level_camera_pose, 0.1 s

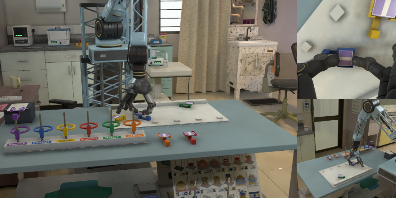R -45 493 1516, 1 100 0, -82 1 57, 25, tips 0 -27 158, 30 107 170, 0 21 160, -30 111 168. Base. Camera 524, 0 27 96, 100 1 0
R489623629501600500418501557025t500500500i500500500m500500500r500500500 B500500500

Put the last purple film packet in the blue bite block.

R488624629501600500418500557030t500496500i500499500m500504500r500501500
